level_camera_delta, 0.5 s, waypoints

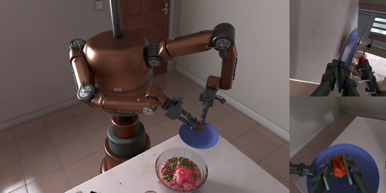R 246 782 834, 79 60 -15, -19 0 -98, 27. L 301 838 927, -37 40 -84, -16 -92 -37, 4. Camera 947, -1 59 81, 100 2 0

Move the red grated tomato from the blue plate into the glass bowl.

R378500354502526504499 L500499500499500500497
